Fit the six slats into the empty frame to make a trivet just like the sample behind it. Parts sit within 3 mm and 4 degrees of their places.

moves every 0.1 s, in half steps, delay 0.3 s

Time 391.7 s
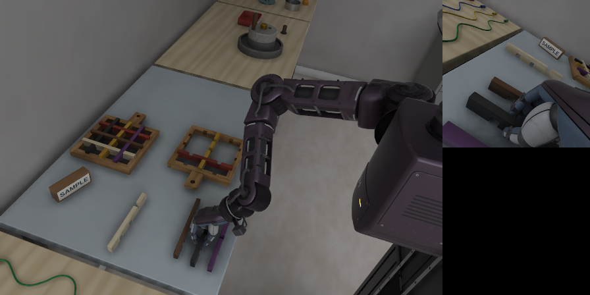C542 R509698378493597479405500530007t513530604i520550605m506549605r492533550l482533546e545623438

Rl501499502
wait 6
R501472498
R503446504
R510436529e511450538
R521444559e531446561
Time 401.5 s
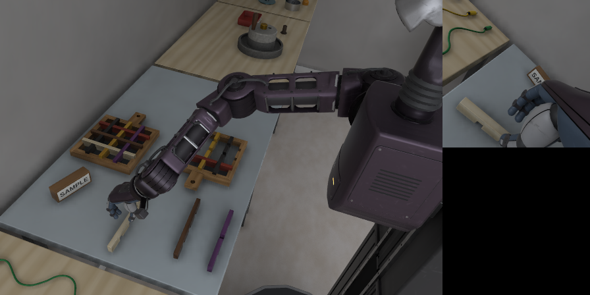C542 R458688384500600499405501530024t513521605i520558605m505558606r492533555l482533550e523617424

R501502498
R501516498
R503532499e510536494
R503536499e514546493
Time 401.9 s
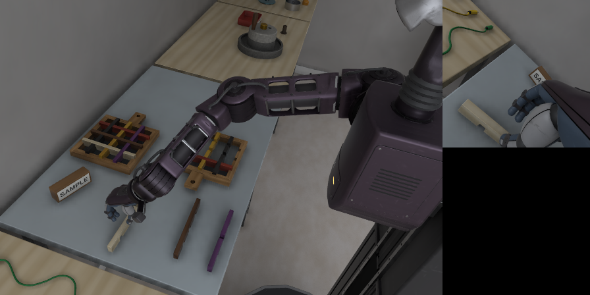C542 R457689384500600500405500530024t513521605i520558605m505558606r492533555l482533550e523618423

R503532499e514542493
R501524498e511530492
R501518498e510522494
hold
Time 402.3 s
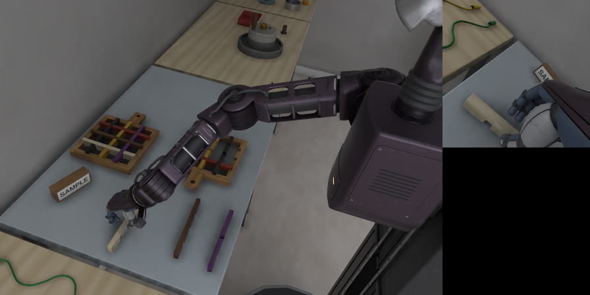C542 R457693384501600500405501530024t513521605i520558605m505558606r492533555l482533550e525624422

R503502499
hold
hold
Rt500506500i500495500m500494500
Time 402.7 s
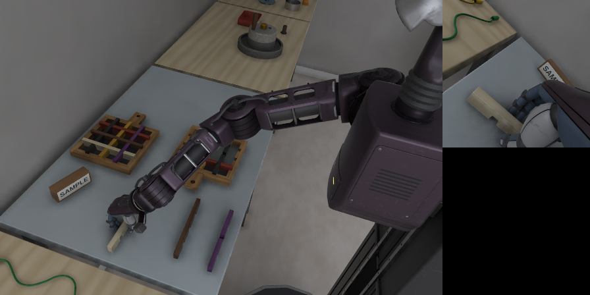C542 R457698384500600500405500530024t513521605i520558605m505558606r492533555l482533550e526629420

hold
Rt500506500i500495500m500494500
Rt500506500i500494500m500494500
Rt500505500i500495500m500494500
Ri500494500
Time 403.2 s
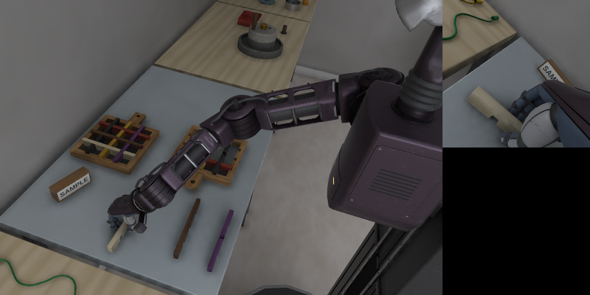C542 R457698384500600500405500530016t513525605i520555605m505554606r492533555l482533550e526629420

Rt500503499i500497500m500497499
Rt501510496i499496498m500495497
Rt502517494i498494497m500493496r500500498l500500498
Rt502522492i498492497m499491495
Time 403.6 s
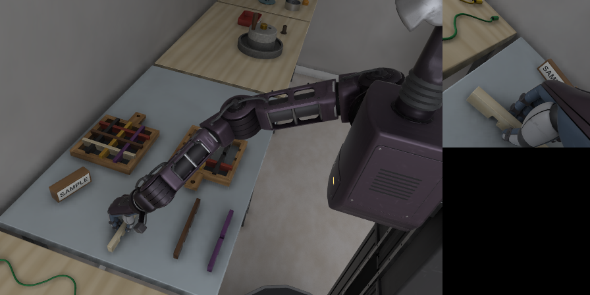C542 R457698384500600500405500530009t513528605i520550606m505549607r492533555l482533550e526629420

Rt502520493i498492497r500500497l501500498
Ri498491497m499490495l501500498
Rr500500498
Ri499490496r500500498l500500498
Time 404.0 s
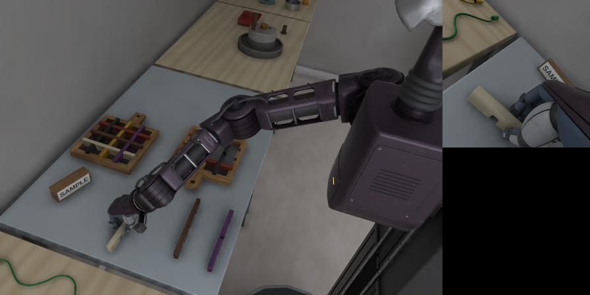C542 R457698384500600500405500530007t513529605i520549605m505549606r492533554l482533548e526629420

hold
Rr499500498l501499501
Rt501519493
hold
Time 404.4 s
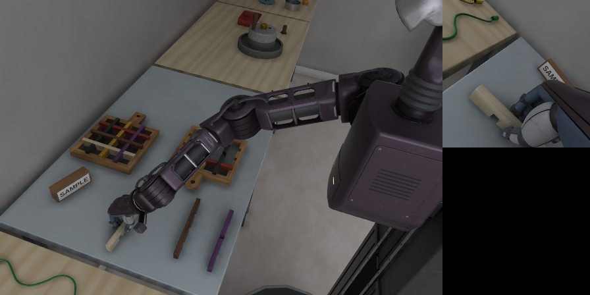C542 R457698384500600500405500530006t513530605i520549606m504549606r492533551l483533546e526629420

Rl501499502
Rt502519493
hold
hold
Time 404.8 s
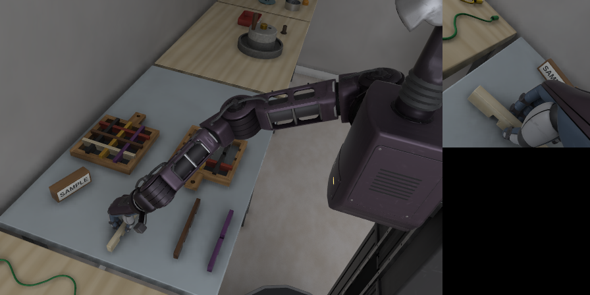C542 R457698384500600500405500530006t513529605i520549605m504549606r492533550l483532547e526629420

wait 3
R501484498e501500507
R501470498e502498514
R501452498e500486522
R501444498
R502460501
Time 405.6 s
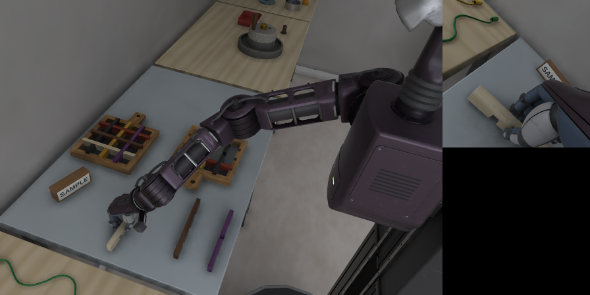C542 R457696384500600500405500530006t513529605i520549605m504549606r492533550l483531548e526629421

hold
R501498498
hold
R504498500500498500500
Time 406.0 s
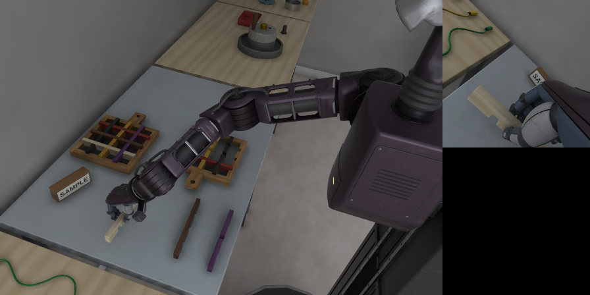C542 R457688384500600500405500530006t513529605i520549605m504549606r492533550l483531548e526626424

R516488517500490500500
R530478539500480500500
R549482565500466500500
R561492585500456500500e552478629
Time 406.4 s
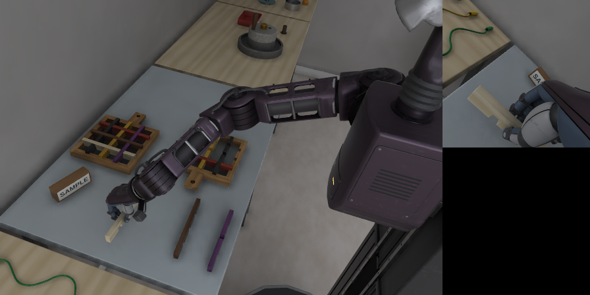C542 R458688384500600500404500529006t513529605i520549605m504549606r492533550l483531548e526626425

R571498594500450500500e566472631
R572500594500450500500e574468619
R572500594500450500500e580464607
R572500594500448500500e577458590
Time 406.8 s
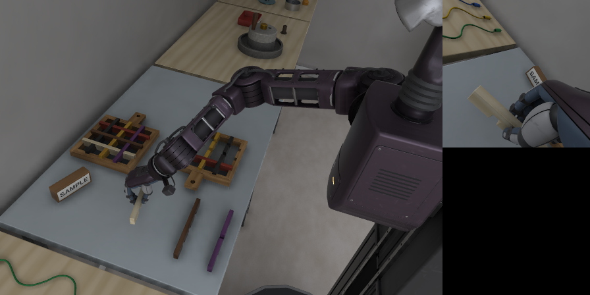C542 R468685399500600500400500503006t513529605i520549605m504549606r492533550l483531548e532622445

R572500594498448499500e576444578
R571500592499448497500
R560498578498456499500
R547498564500466500500e534452525
